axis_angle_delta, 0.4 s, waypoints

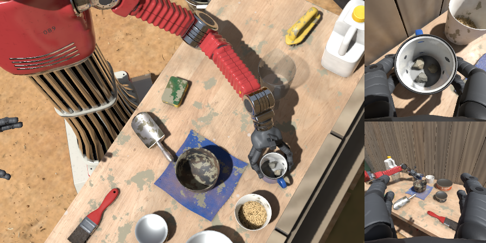R 430 -93 380, 32 94 -7, 95 -32 1, 126, tips 18 -74 147, 18 74 147, -18 74 147, -18 -74 147. L 573 612 44, 71 3 -70, 3 -100 0, 71, tips 18 44 147, 18 -43 147, -18 -44 147, -18 45 146. Camera 952 408 1645, -35 -2 -94, 21 97 -11

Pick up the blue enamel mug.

right position: 0.0 0.0 0.0
left position: 0.0 -0.1 0.3; gripper: 5.5; thumb: 0.0 -1.7 -0.2; index: 0.0 2.7 -0.5; middle: 0.0 2.7 -0.4; ring: 0.0 -2.7 -0.4
